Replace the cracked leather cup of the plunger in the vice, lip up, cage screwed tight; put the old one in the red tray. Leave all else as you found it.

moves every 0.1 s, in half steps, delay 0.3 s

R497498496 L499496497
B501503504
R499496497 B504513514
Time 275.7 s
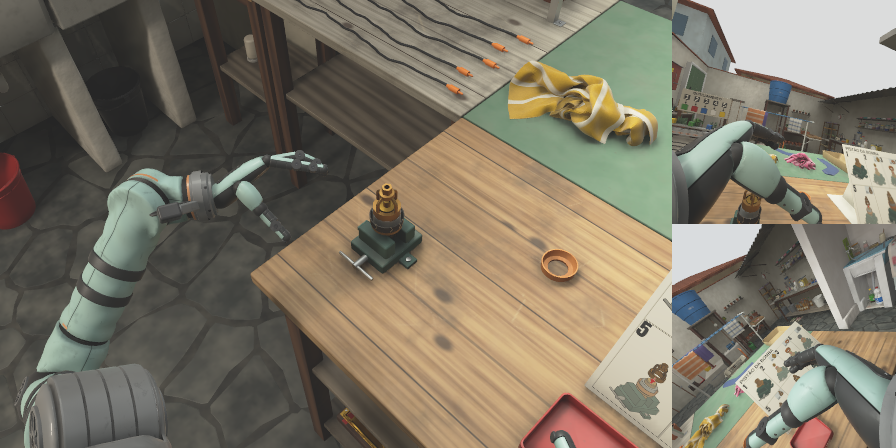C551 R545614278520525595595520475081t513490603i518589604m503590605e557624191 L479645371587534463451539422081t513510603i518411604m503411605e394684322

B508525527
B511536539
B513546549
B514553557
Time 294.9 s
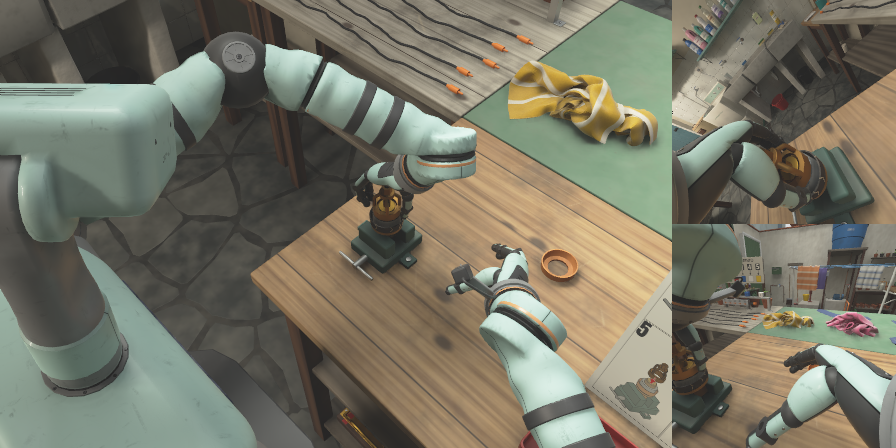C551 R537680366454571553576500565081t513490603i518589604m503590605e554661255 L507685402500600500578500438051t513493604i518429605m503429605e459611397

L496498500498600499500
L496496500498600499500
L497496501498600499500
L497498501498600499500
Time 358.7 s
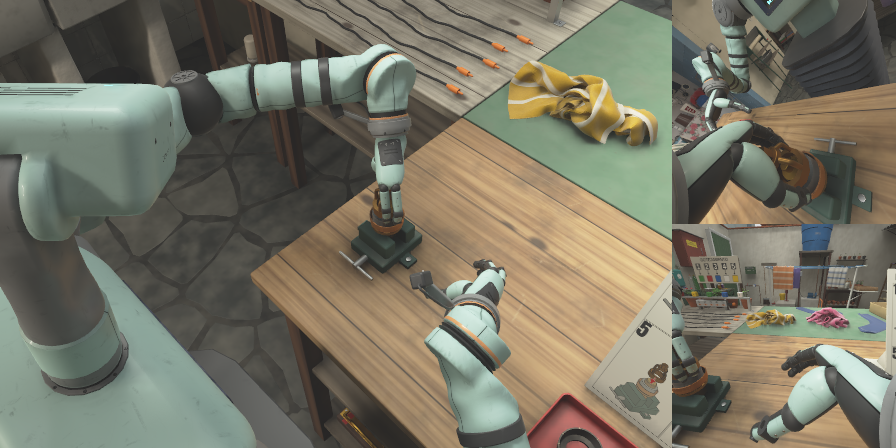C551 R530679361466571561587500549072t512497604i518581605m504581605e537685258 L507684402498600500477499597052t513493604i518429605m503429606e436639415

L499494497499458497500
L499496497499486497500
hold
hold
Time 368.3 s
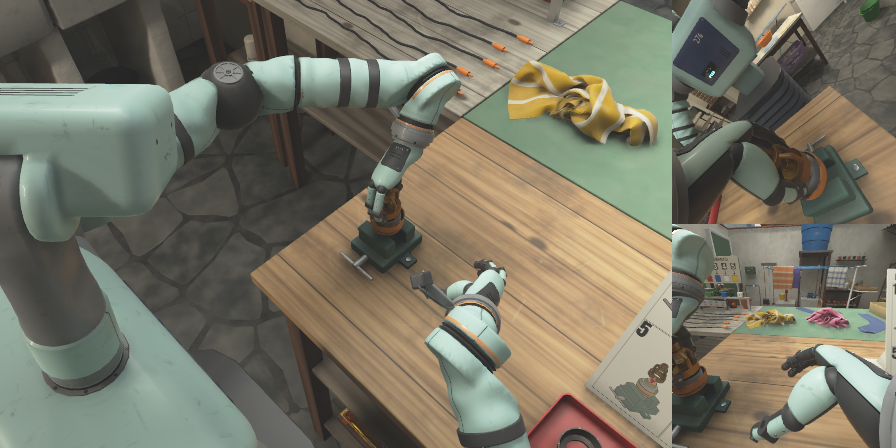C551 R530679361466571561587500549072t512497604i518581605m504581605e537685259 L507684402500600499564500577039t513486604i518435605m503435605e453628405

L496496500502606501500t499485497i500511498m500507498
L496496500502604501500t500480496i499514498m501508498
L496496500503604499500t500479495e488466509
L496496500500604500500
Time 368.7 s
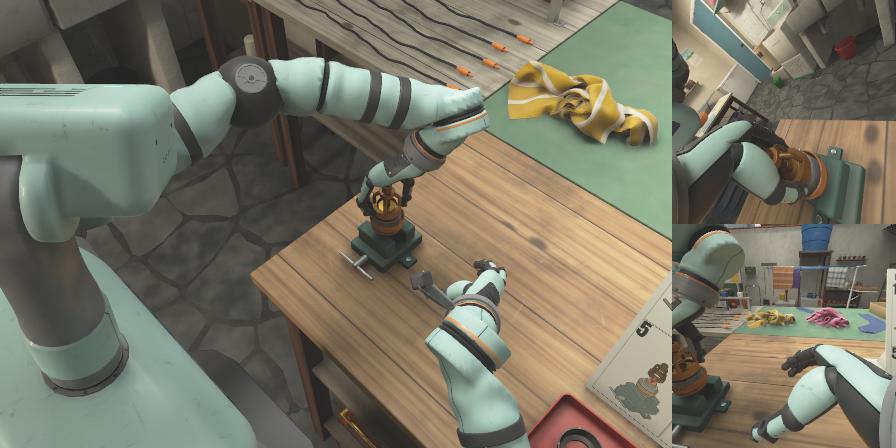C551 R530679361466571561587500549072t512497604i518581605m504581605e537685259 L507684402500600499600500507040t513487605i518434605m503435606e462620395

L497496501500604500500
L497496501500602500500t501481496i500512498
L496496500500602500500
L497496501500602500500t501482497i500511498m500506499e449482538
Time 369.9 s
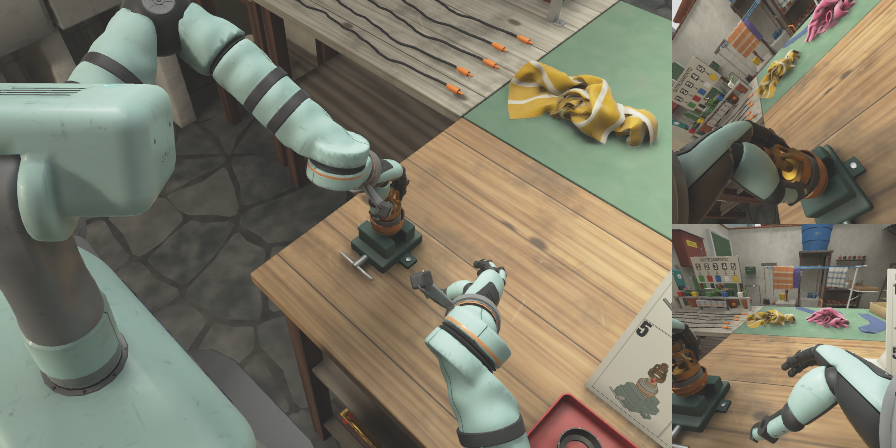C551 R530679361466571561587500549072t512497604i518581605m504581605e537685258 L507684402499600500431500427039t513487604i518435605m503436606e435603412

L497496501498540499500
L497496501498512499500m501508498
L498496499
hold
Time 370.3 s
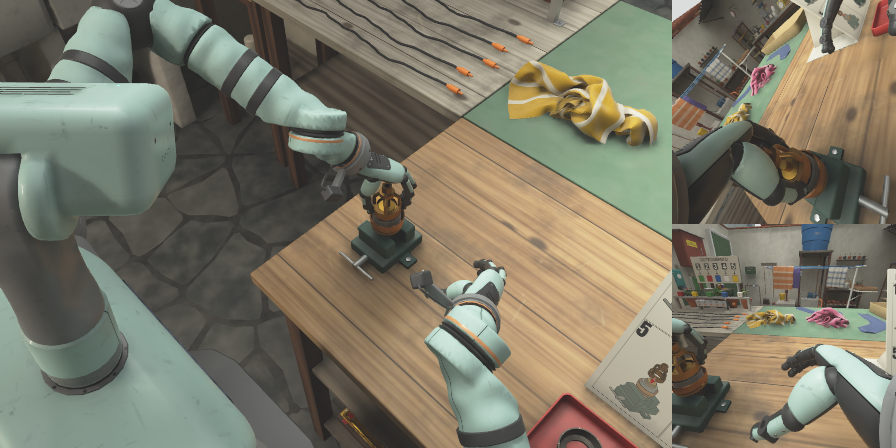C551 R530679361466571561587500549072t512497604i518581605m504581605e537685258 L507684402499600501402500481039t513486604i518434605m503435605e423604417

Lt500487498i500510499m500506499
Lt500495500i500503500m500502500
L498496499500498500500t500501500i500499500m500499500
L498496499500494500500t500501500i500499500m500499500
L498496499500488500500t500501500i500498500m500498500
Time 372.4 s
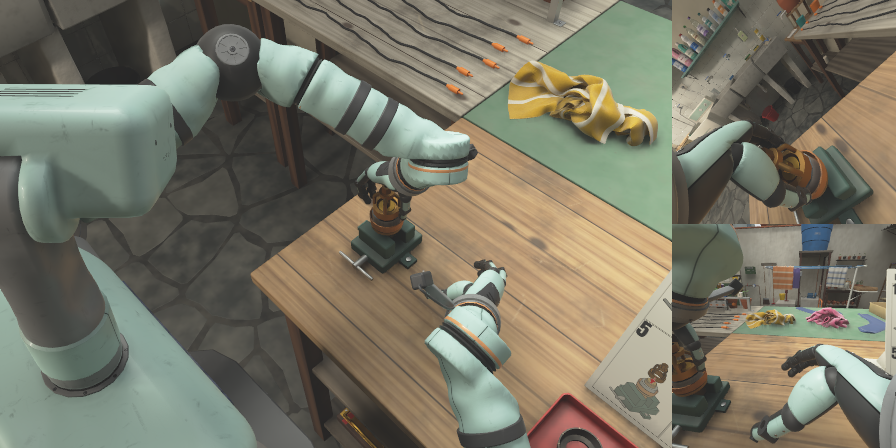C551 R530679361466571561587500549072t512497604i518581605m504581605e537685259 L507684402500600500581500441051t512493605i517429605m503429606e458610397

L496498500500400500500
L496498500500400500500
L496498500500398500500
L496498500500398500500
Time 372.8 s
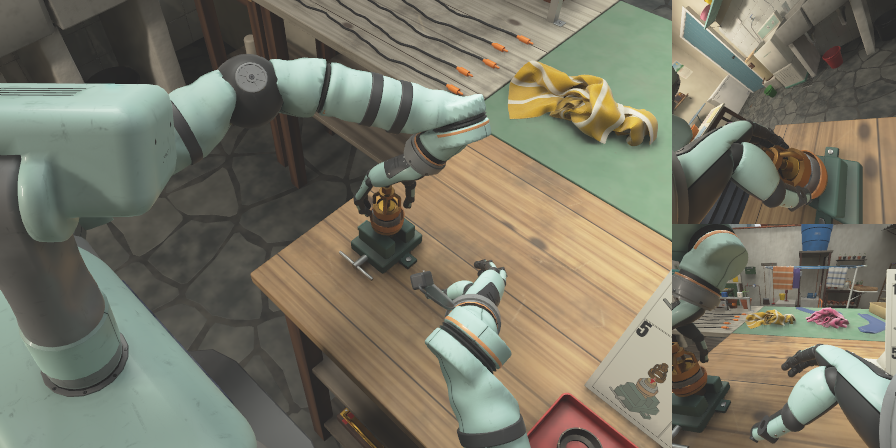C551 R530679361466571561587500549072t512497604i518581605m504581605e537685258 L507684402500600500599500516051t512493605i517429605m503429606e462619395

L496498500499398497500e436548558
L496498500499398497500
L496496500499398497500
L496496500501398498500
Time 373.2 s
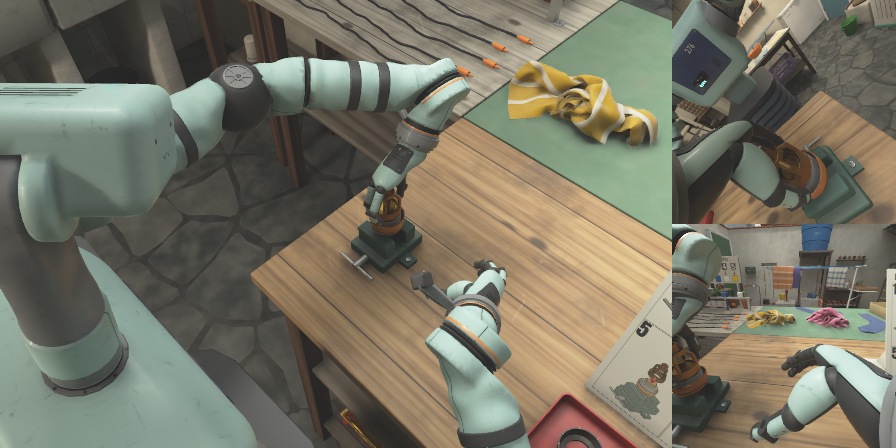C551 R530679361466571561587500549072t512497604i518581605m504581605e537685258 L508684402499600501558500582051t512493605i517429605m503429606e456627401

L497496498501398498500
L499496497500400496500e414562523
L498496499500410496500
L498496499499426497500
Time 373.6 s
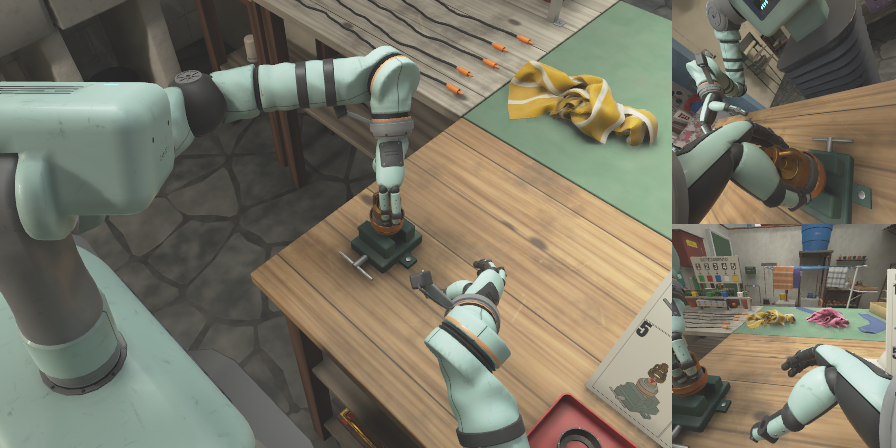C551 R530679361466571561587500549072t512497604i518581605m504581605e537684258 L507684402498600501483499598051t512493605i517429605m503429606e437639414

L499494497499458497500
hold
hold
hold
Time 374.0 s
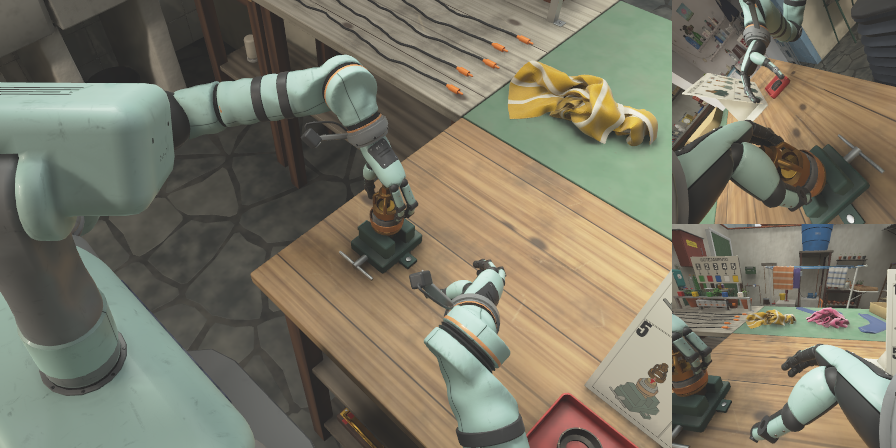C551 R530679361466571561587500549072t512497604i518581605m504581605e537685258 L507684402499600500429499570051t512493605i517429605m503429606e421649418

L499498497t500495500i500505500m500505500
L499498497501502498500
L498498499500504500500i500504500m500506500
L498498499500504500500t500496500i501500500m500505500
L498498499500504500500t500496500m500501500
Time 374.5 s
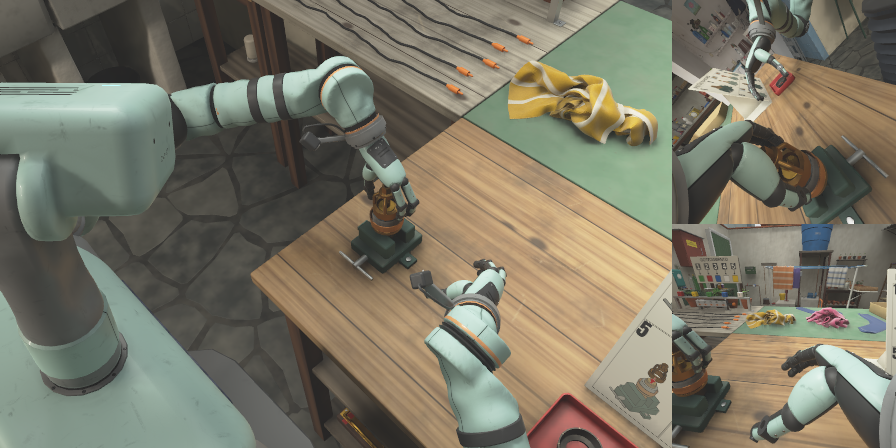C551 R530679361466571561587500549072t512497604i518581605m504581605e537685258 L507684402500600500427500569049t512492605i517430606m503430606e420650418

L498498499500512500500t500494499i500505499m500503499
L498496499500536500500t501479495i499515497m501508497
L497498498500562500500t503466489i499524494m501514496
L499498497500582500500t503465488i499525494m501514496
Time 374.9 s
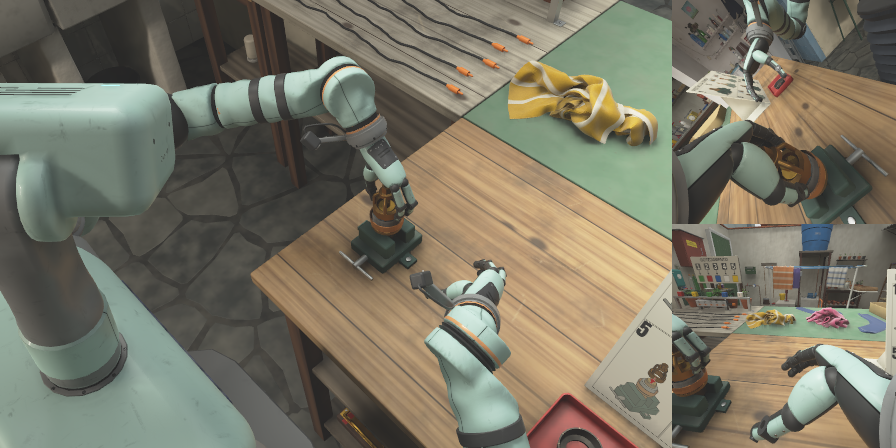C551 R530679361466571561587500549072t512497604i518581605m504581605e537685258 L507684402500600500429500571042t513488605i518432606m503434606e421650418

L499496497502596501500t503467489m501515496
L497496496503602499500t503470491i499521495m501513497
L497498498500602500500t502475493i500517496m501510497
L497498498500602500500t501480496i500513498m501508498
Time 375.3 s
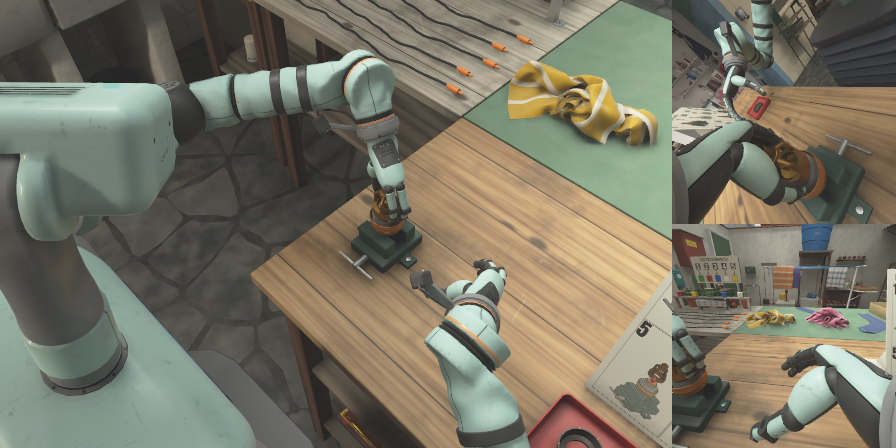C551 R530679361466571561587500549072t512497604i518581605m504581605e537685258 L507685402500600499466501594038t513485604i518434605m503435605e430644416

L497496498503604499500t501486498i500509499m500506499
L497496498503604499500t501489498i500507499m500505499
L497498498502604501500t501492499i500505499m500504499
L496498500502604501500t500491499
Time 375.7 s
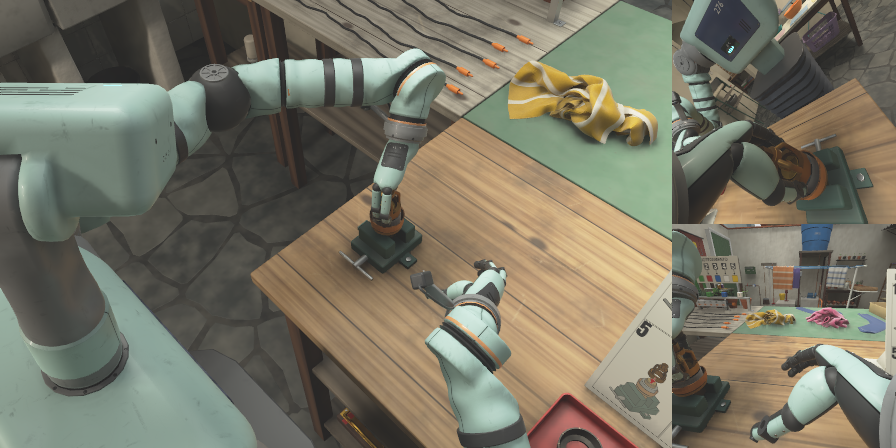C551 R530679361466571561587500549072t512497604i518581605m504581605e537685258 L507685402500600499542501591038t512486605i518435605m503436605e450631407

L496496500503604499500t500487498i500509499m501506499
L496496500503604499500t500480496i499513498m501508498
L496498500502604501500t501478495i499514498m501509498e497466498
L497496501502602501500
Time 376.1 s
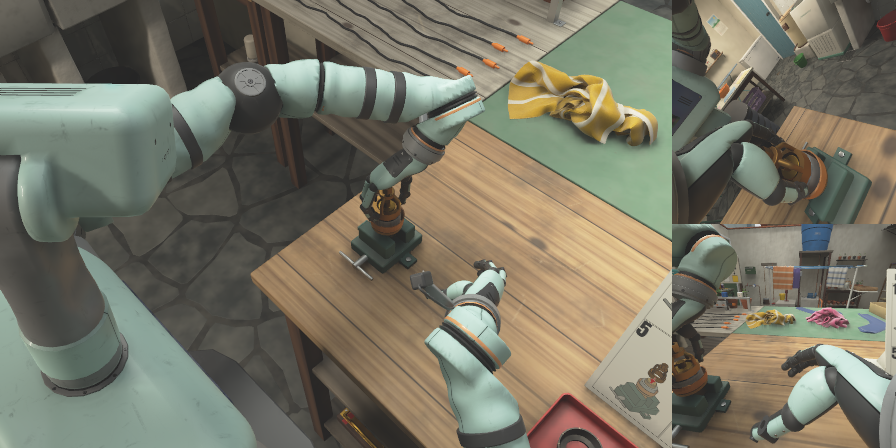C551 R530679361466571561587500549072t512497604i518581605m504581605e537685258 L507685402500600499594500534040t513487605i518434605m503436606e462622396

L497496501500602500500t501480496i500512498m501508498
L497496501500602500500t501481496
L497496501500602500500t501482496i500511498m501507498e463474530
L497496501500602500500t501483497i499510498
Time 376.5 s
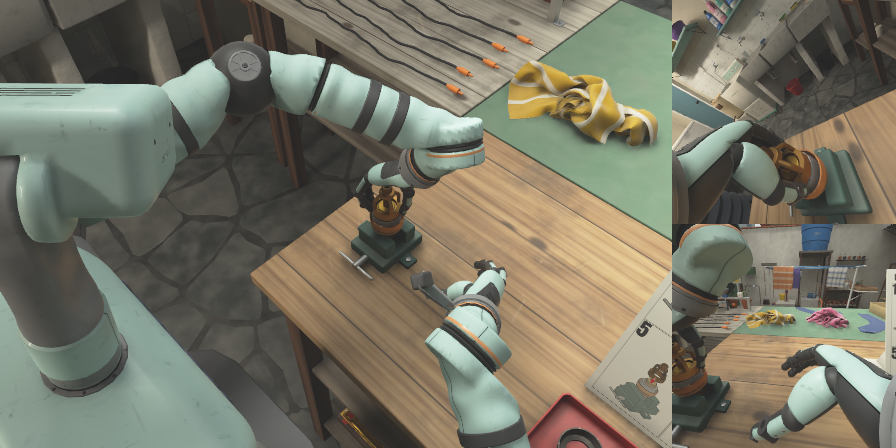C551 R530679361466571561587500549072t512497604i518581605m504581605e537684258 L507685402500600500590500456039t512487604i518435605m503436606e461613396

L497496501500600500500
L497496501498600499500t501483497m500506498
L498496499498602499500
L498496499500602500500t501482497
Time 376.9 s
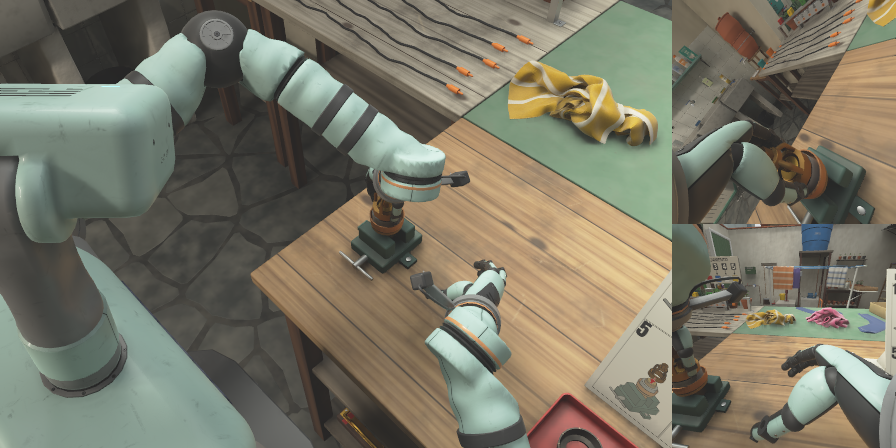C551 R530679361466571561587500549072t512497604i518581605m504581605e537685258 L507685402500600501531501405039t512487604i518435605m503436606e453606402

L497496501500600500500
L497496501498600499500t501480496i500511498m501507498
L498496499498600499500i500512498
L498496499498588499500t501481496
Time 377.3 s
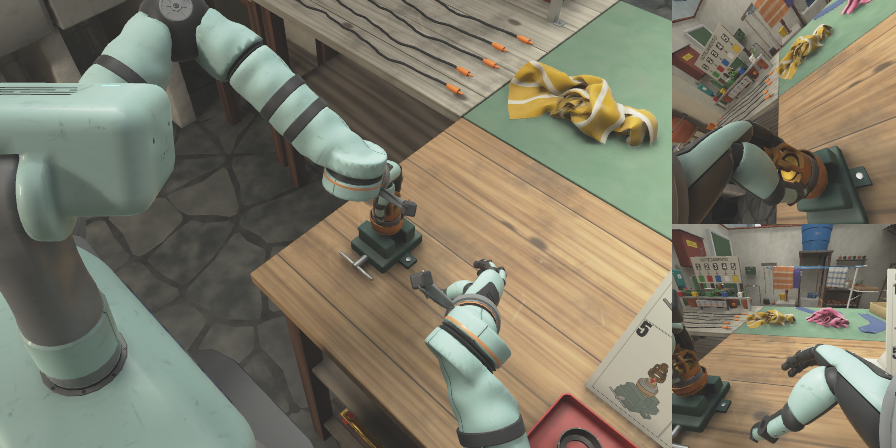C551 R530679361466571561587500549072t512497604i518581605m504581605e537685258 L507685402500600501455500411039t512487604i517435605m503436605e439603410

L497496501498572499500
L498496499498540499500
L498496499498512499500
hold
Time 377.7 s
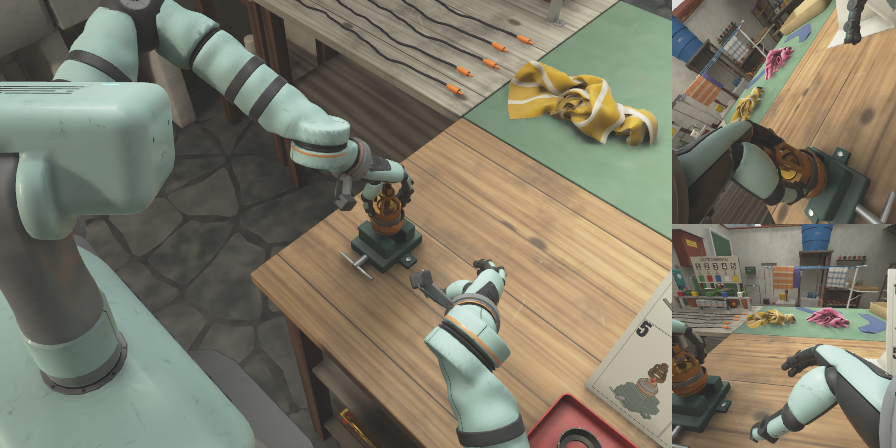C551 R530679361466571561587500549072t512497604i518581605m504581605e537685258 L507685402500600501406500465039t512486604i518435605m503436605e425604417

hold
L498496499500498500500t500487498i500509499m500506499
L498496499500496500500t500495500i500503500m500502500
L498496499500494500500t500501500i500499500m500499500
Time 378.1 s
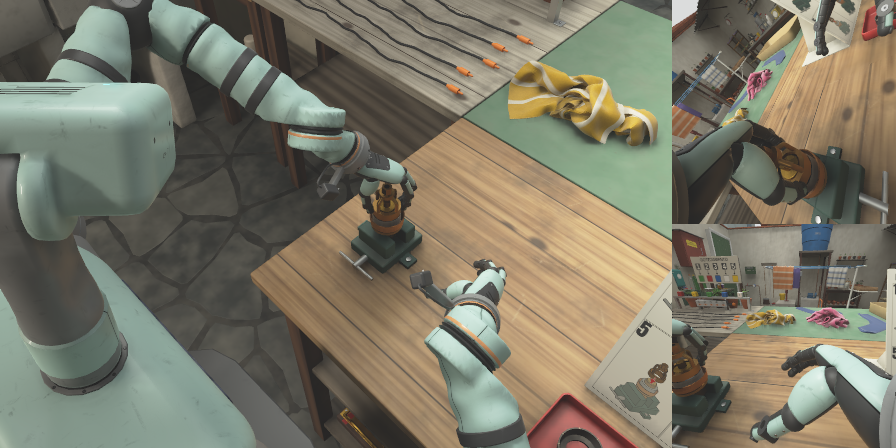C551 R530679361466571561587500549072t512497604i518581605m504581605e537685258 L507685402500600500401500483039t513486604i518434605m503435605e422604417

L498496499500488500500t500501500i500499500m500499500
L498498499500466500500t500501500i500498500m500498500
L498498499500440500500t500502500i500498500m500498500
L498498499500418500500t501505500i499495500m500495500
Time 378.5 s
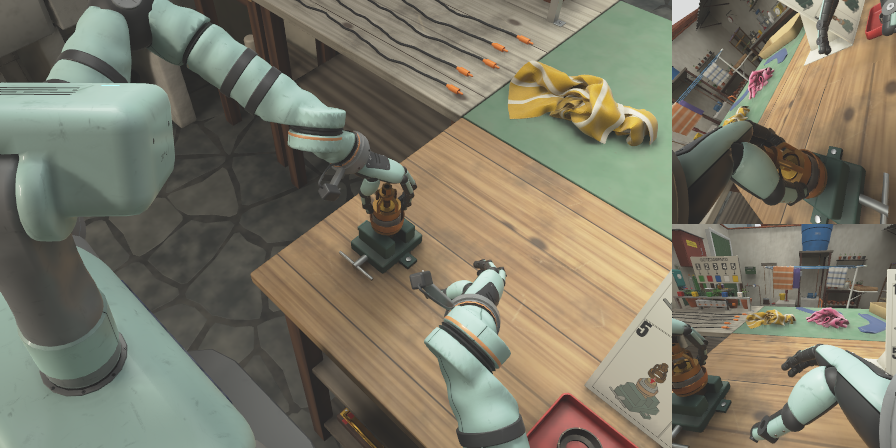C551 R530679361466571561587500549072t512497604i518581605m504581605e537685258 L507685402500600500402500481041t512487605i519433605m503435606e423604417

L499496497500404500500i499495500
L499496497502400501500t500503500i499498500
L499496497502400501500t500501500i500501500
L498498499502400501500
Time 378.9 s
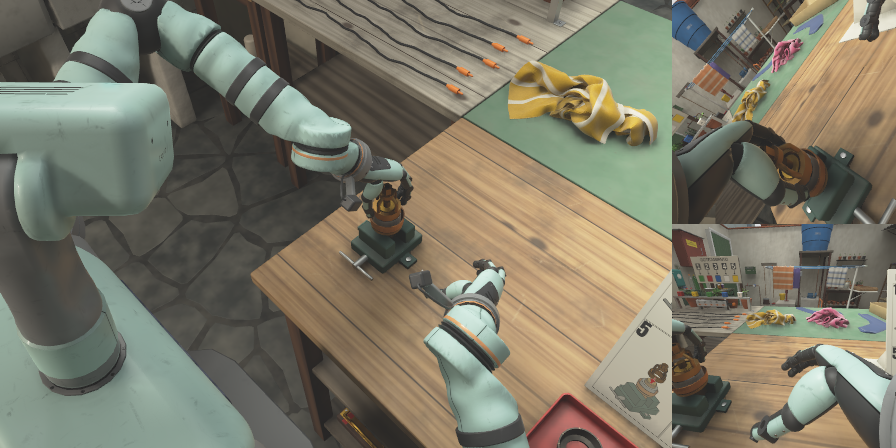C551 R530679361466571561587500549072t512497604i518581605m504581605e537685258 L507685402500600499418499442047t512490605i518430605m503431606e428605416

L498498499502398501500
L498496499502398501500
L499496497502398501500
L499496497501400503500
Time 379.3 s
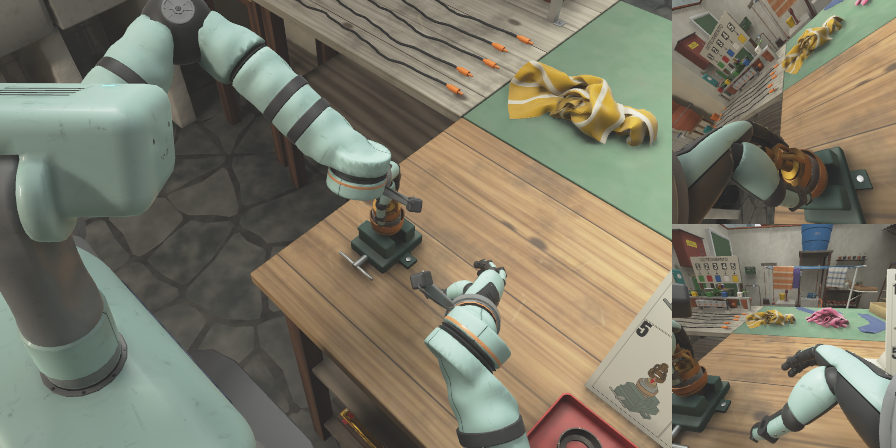C551 R530679361466571561587500549072t512497604i518581605m504581605e537685259 L507685402500600499481499402052t513493605i518429605m503429606e443604408

L497498498499400502500
L497498498500400500500
L498498499502402501500
L497498501502402501500
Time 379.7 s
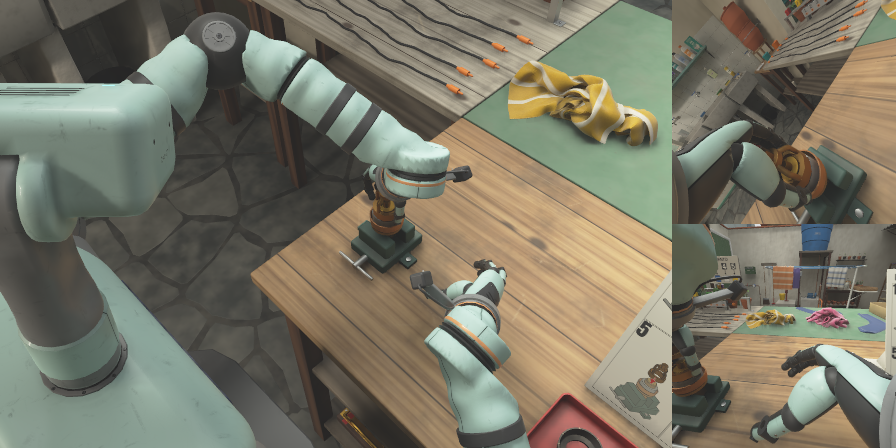C551 R530679361466571561587500549072t512497604i518581605m504581605e537685258 L507685402500600500555500417052t513493605i518429605m503429606e456608399

L496498500501402498500
L496498500501402498500
L496498500500402500500
L496498500498400499500e481544526
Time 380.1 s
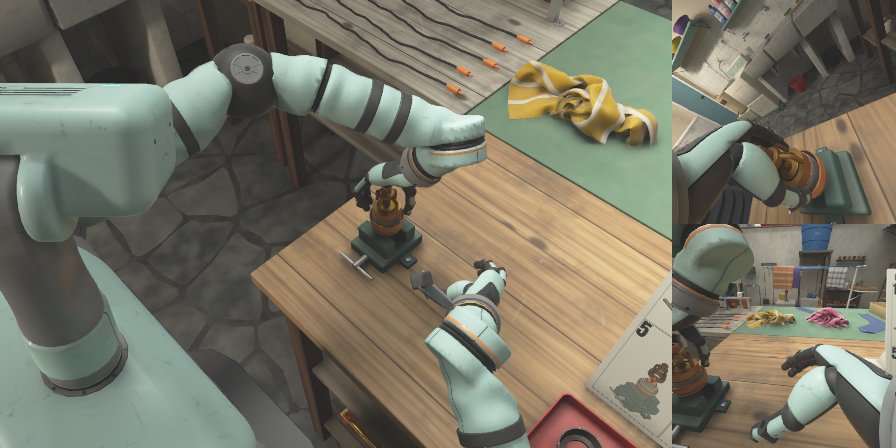C551 R530679361466571561587500549072t512497604i518581605m504581605e537685258 L507685402499600500598500479052t513493605i518429605m503429606e462616394

L496498500498400499500
L495498502500402500500
L494498499501402498500
L494498499501402498500
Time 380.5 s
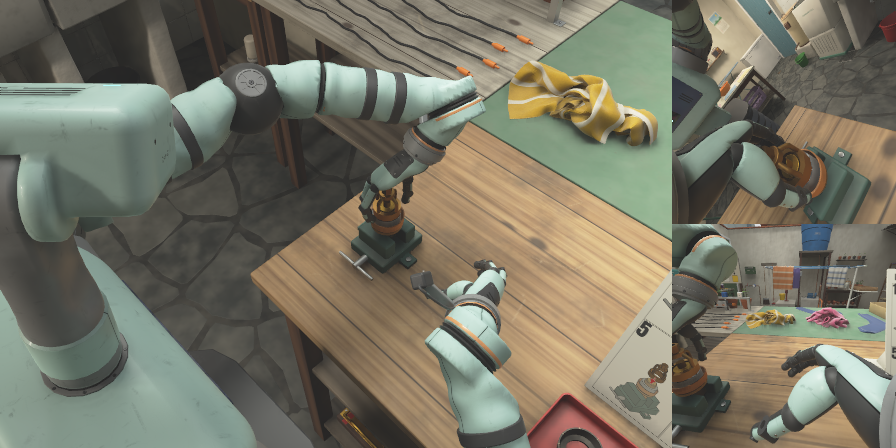C551 R530679361466571561587500549072t512497604i518581605m504581605e537685258 L508685402500600500585500553052t513493605i518429605m503429606e460624397

L496496500499400497500e414562548
L498496499499400497500
L498496499499402497500
L498496499499412497500
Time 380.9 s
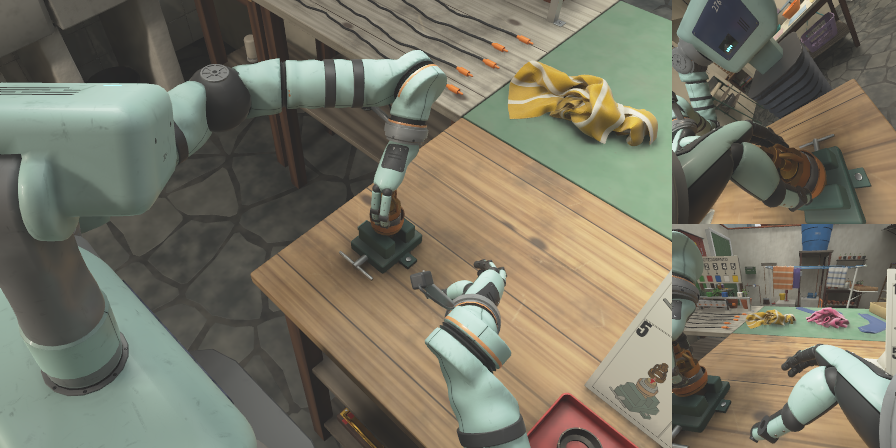C551 R530679361466571561587500549072t512497604i518581605m504581605e537685258 L507685402499600501524500597052t513493605i518429605m503429606e446634410

L499496497500430496500
L499496497499460497500
hold
hold
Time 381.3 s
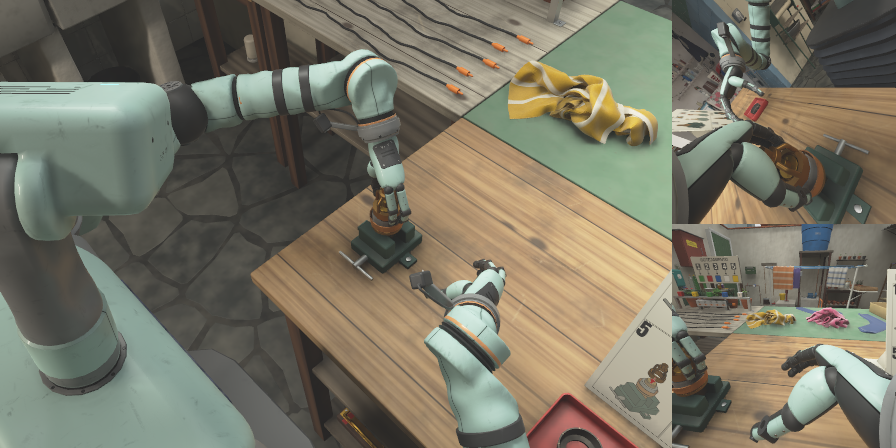C551 R530679361466571561587500549072t512497604i518581605m504581605e537684258 L507685402499600500453499588052t513493605i518429605m503429606e427646417

L499496497501500498500
L499496497
hold
Lt500498500i500502500m500503500
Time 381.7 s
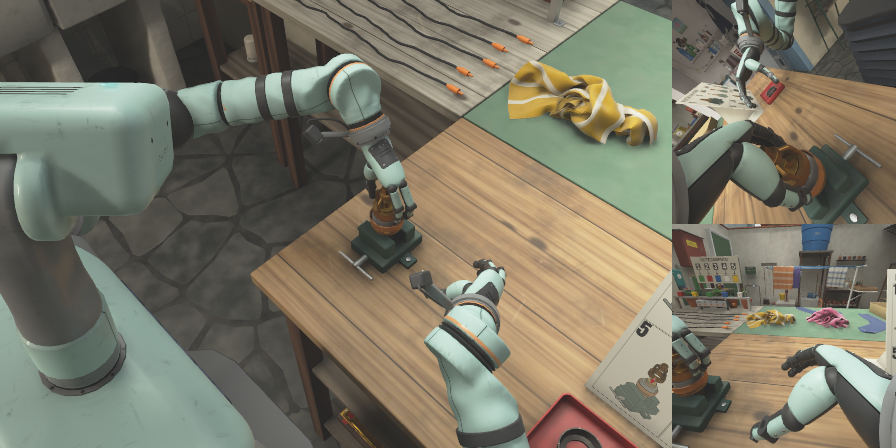C551 R530679361466571561587500549072t512497604i518581605m504581605e537684258 L507685402500600499438500578052t513493605i518429605m503429606e423648417

L499498497500502500500t500492500i500508500m500509500
Lt500496500i500505500m500505500
L498498499502502501500t500489499i500507499m500503499
L498498499502504501500t501477495i499514497m501506498
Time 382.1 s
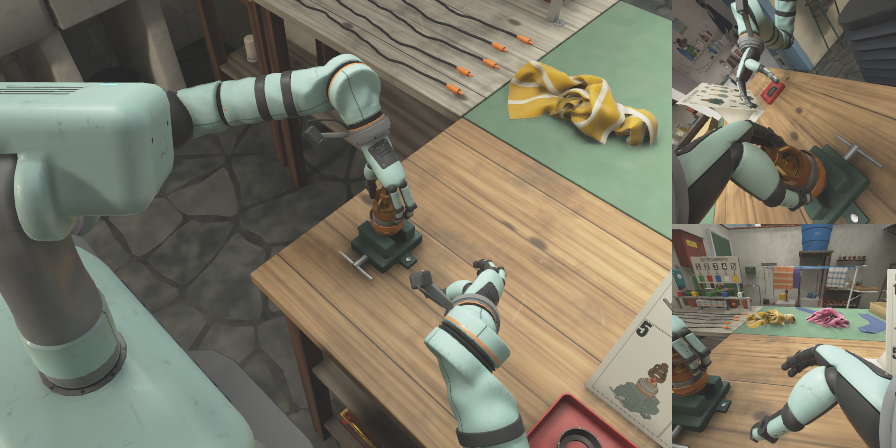C551 R530679361466571561587500549072t512497604i518581605m504581605e537684258 L507685402500600500438500578049t513492605i518430606m503430606e423648417

L498498499500506500500t503465488i499523494m501512496
L497496498500512500500t503464487i499525493m500512496
L497496498500536500500t504462485i499528492m500515496
L499496497500564500500
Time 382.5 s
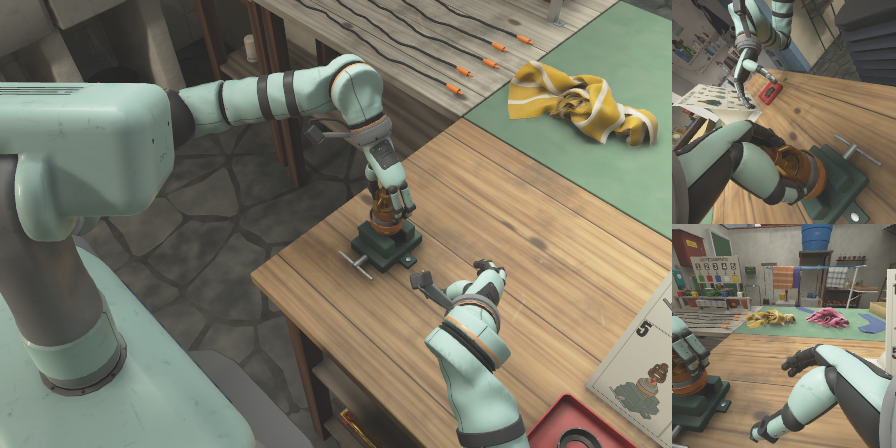C551 R530679361466571561587500549072t512497604i518581605m504581605e537684258 L507685402500600500440500580039t513486604i518434605m503435605e423648417

L499498497500586500500t504463486
L497498496500600500500t503465487i501526492m502513496
L497498498500606500500t502468489i501523494m502512497
L497498498500606500500t502471491i500520495m501511497
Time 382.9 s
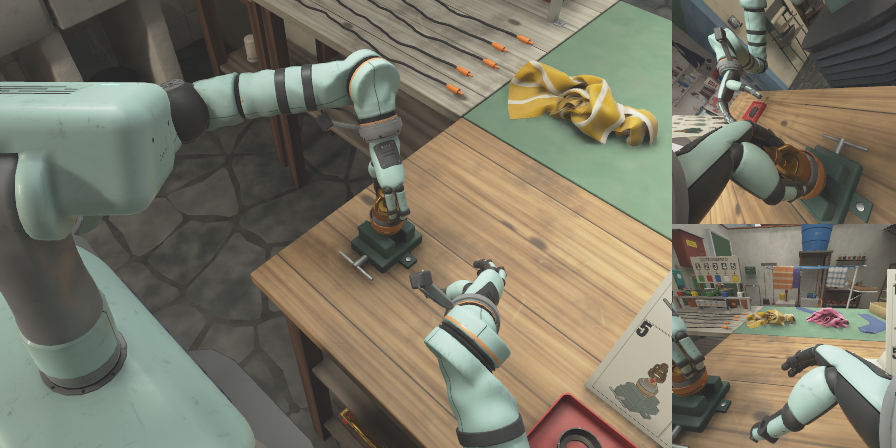C551 R530679361466571561587500549072t512497604i518581605m504581605e537684258 L507685402500600500472500596037t513485604i516434605m502436605e430644416

L497498498503606499500t502473493i499518496m500510498
L497496498503606499500t502475493
L497496498502606501500t502476494i500517497m501509498
L497498498502608501500t502476494i500516497m501508498
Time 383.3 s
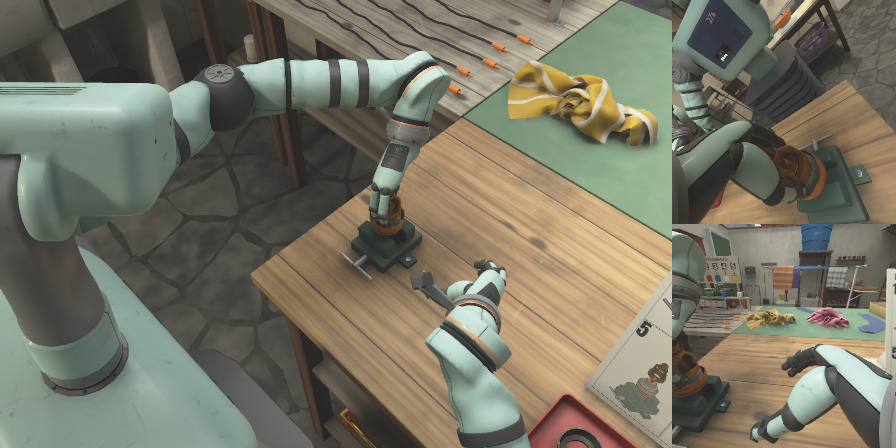C551 R530679361466571561587500549072t512497604i518581605m504581605e537684258 L507685402500600499550501587038t512486604i518435605m503436605e449631407

L496496500502608501500i499517497
L496496500502608501500
L496498500503606499500t502473493i499519496m501510498e494466503
L496496500503606499500
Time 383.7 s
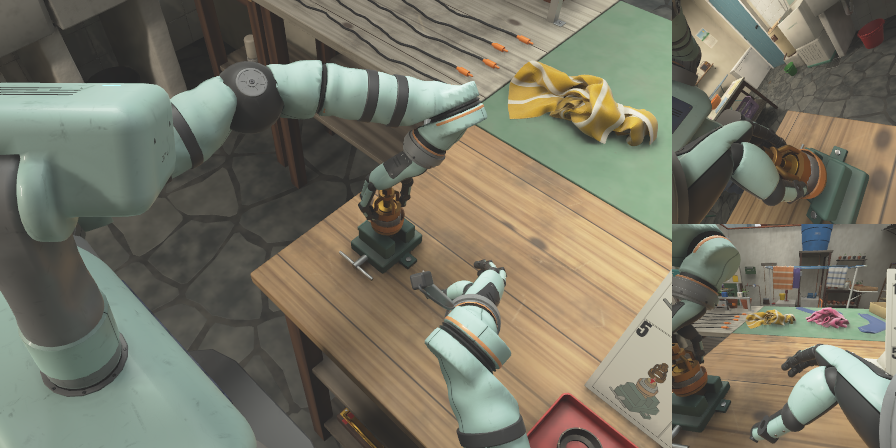C551 R530679361466571561587500549072t512497604i518581605m504581605e537684258 L507685402500600499597500523038t513486604i518435605m503436605e461622396

L497496501500606500500t502472492m501510497
L497498501500606500500
L497496501500604500500m500509497
L497496501500604500500t502473493e453476536
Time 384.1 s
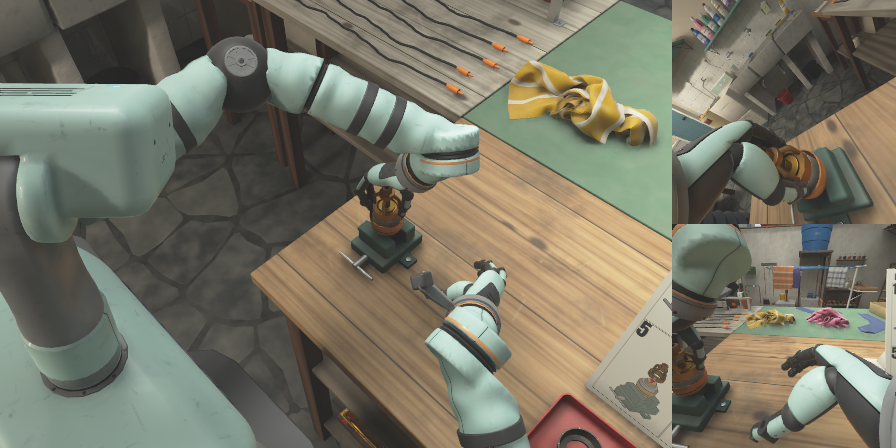C551 R530679361466571561587500549072t512497604i518581605m504581605e537685258 L507685402500600500583500444038t513486605i518435605m503436606e460613396

L497498501500604500500
L497496501498602499500
L497496501498586499500
L498496499500568500500
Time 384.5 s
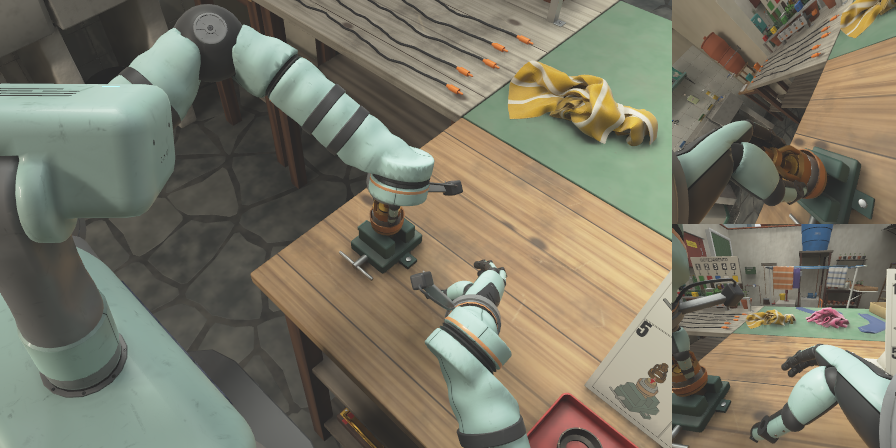C551 R530679361465571561587500549072t512497604i518581605m504581605e537685258 L507685402500600500516500401038t512486605i518435605m503436605e452606402

L498496499500562500500
L498496499498560499500
L498496499498560499500
L498496499500562500500
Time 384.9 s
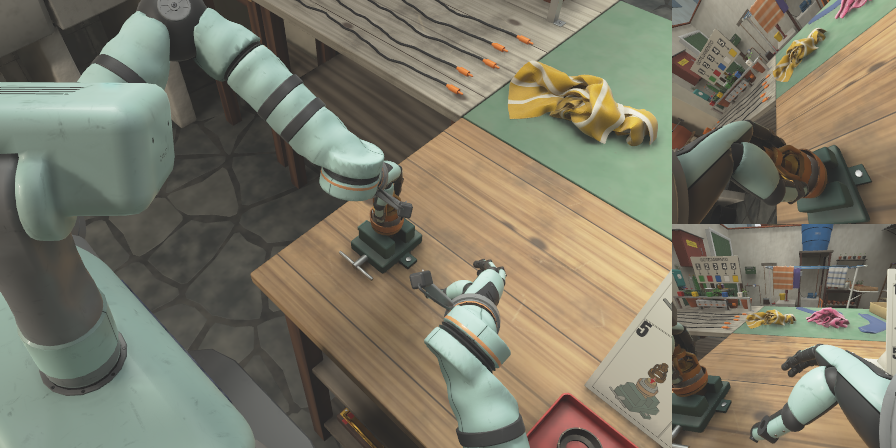C551 R530679361466571561587500549072t512497604i518581605m504581605e537685258 L507685402500600501454500411038t513486605i518435605m503436605e440603409

L499496497500562500500t498472492
L499496497498562499500
L500496496498564499500t493473492i501520495
L498498495500560500500
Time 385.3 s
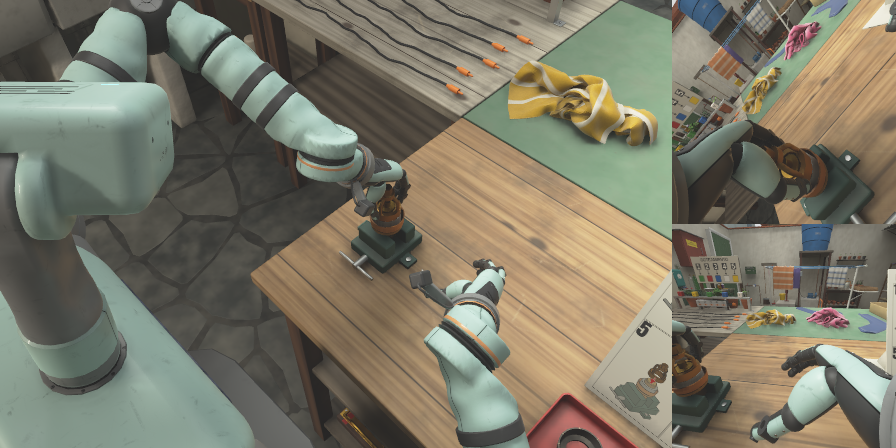C551 R530679361466571561587500549072t512497604i518581605m504581605e537685258 L507685402499600500419500441037t518486605i517435606m502437605e430604415

L499498493500538500500t489473492i502521495
L500496496500514500500t488472491i501522495m502509498
hold
hold
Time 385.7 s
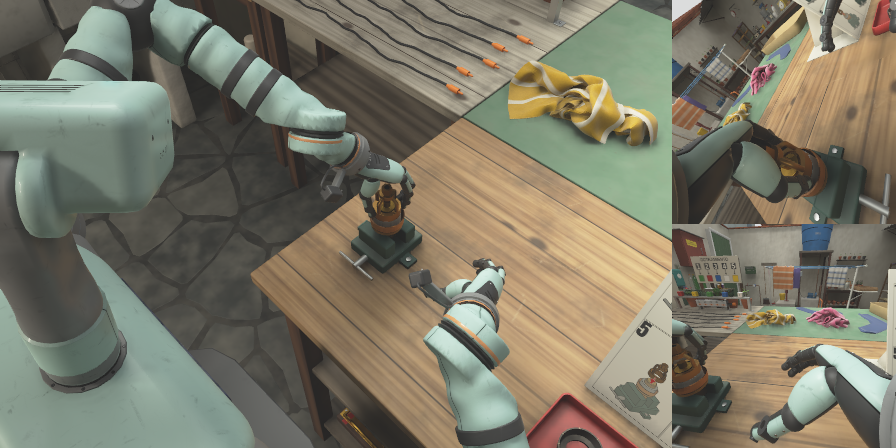C551 R530679361466571561587500549072t512497604i518581605m504581605e537685258 L507685402500600500402500481037t521485604i517434605m502437605e423604417

Lt495479495i500515497m501507498
Lt496493499i500505499m501503499
Lt500501500i500499500m500499500
Lt499501500i500499500
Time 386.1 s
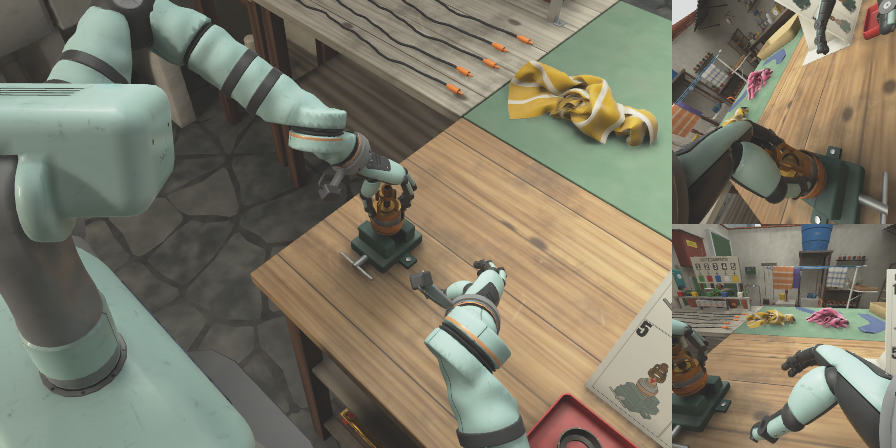C551 R530679361466571561587500549072t512497604i518581605m504581605e537685258 L507685402500600500402500483037t520485604i518435605m502437605e423604417

Lt499501500i500498500m500498500
L497494498t499502500i500498500m500497500
L497476498t498506500i500495500m500494500
L497454498t495511500i500490500m501490500
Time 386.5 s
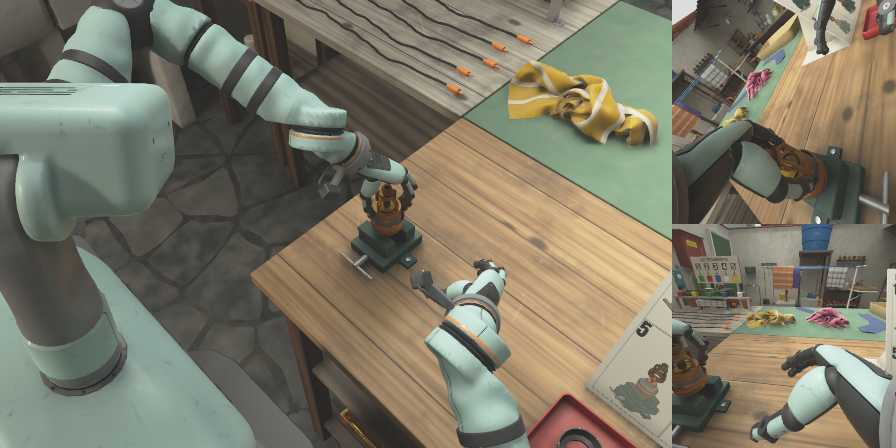C551 R530679361466571561587500549072t512497604i518581605m504581605e537685258 L507685402500600500401500483041t521487604i518433605m502435605e423604417

L493432496500498500500t494508500i500492500m501492500
L484416491500492500500t495504500i500497500
L466424479500482500500t497501500
L450440470500474500500t498500500m501500500
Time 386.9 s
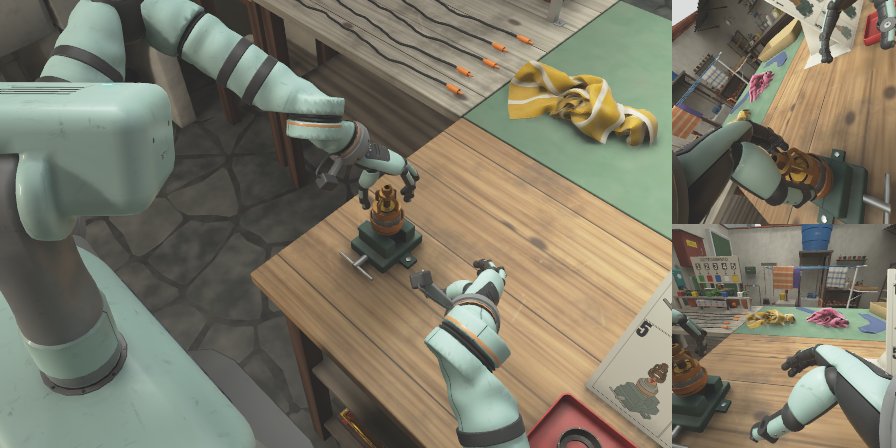C551 R530679361466571561587500549072t512497604i518581605m504581605e537685258 L507678402500600500401500483056t518495605i518425606m502427605e421600416

L446450470500470500500
L451458473500472500500
L462470479499480502500
L476480486499486502500
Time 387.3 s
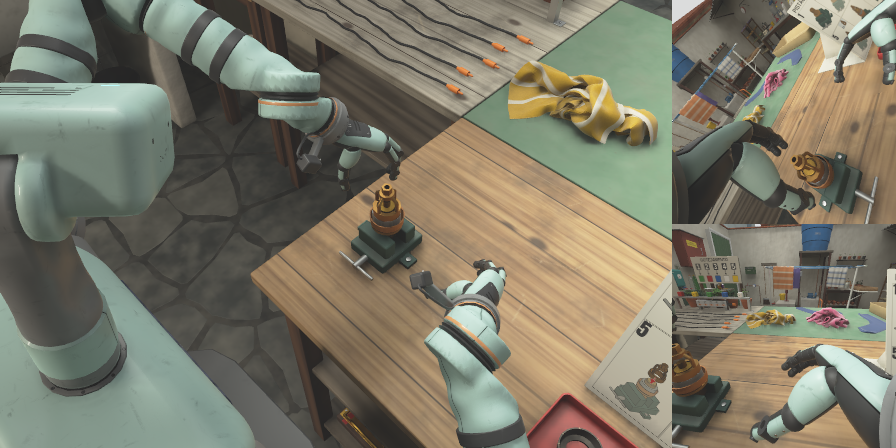C551 R530679361466571561587500549072t512497604i518581605m504581605e537685258 L499663398501600500405501469060t514497605i518424606m503424605e413591414

L488490493
L495496497
hold
hold
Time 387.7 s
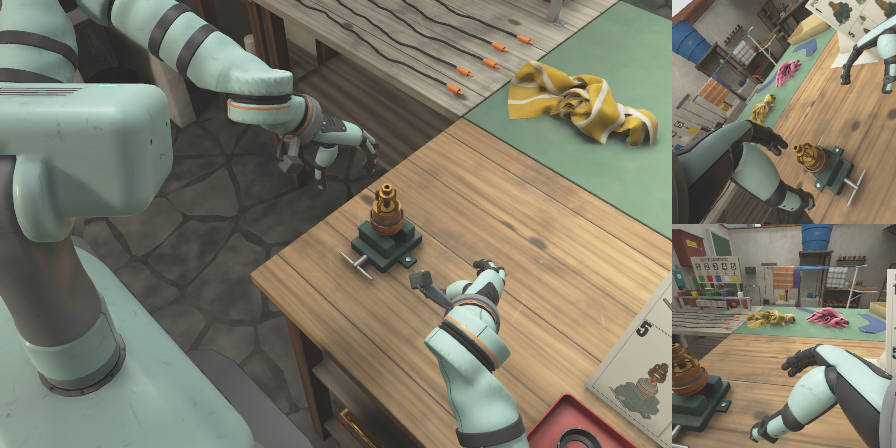C551 R530679361466571561587500549072t512497604i518581605m504581605e537685258 L492658394501600500410500456060t513497605i518424606m504425605e407586412

hold
hold
hold
hold
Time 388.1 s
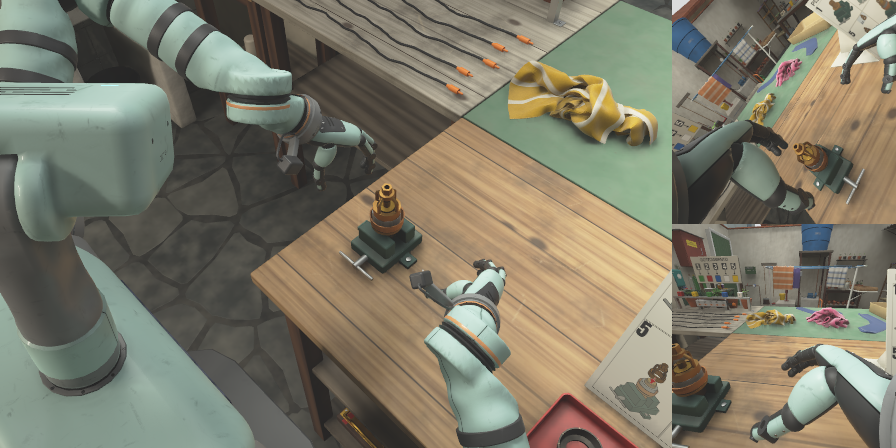C551 R530679361466571561587500549072t512497604i518581605m504581605e537685258 L492658394500600500410500456060t513497605i518424606m504425605e407586412

hold
hold
hold
hold
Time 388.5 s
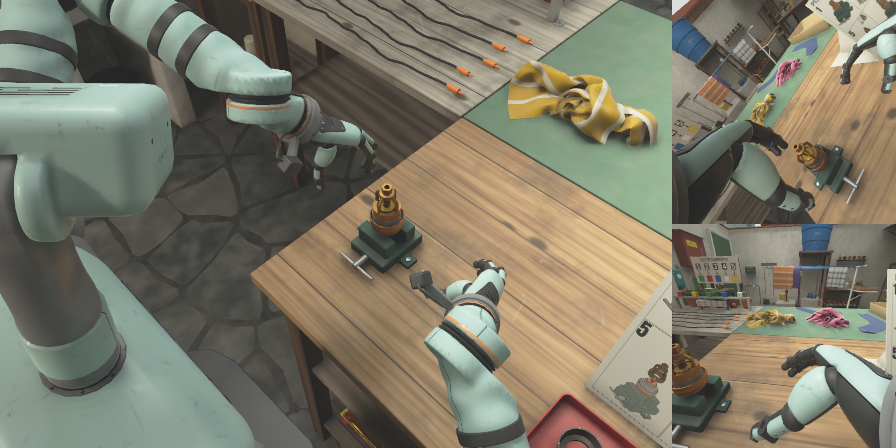C551 R530679361466571561587500549072t512497604i518581605m504581605e537685258 L492658394500600500410500456060t513497605i518424606m504425605e407586412

done
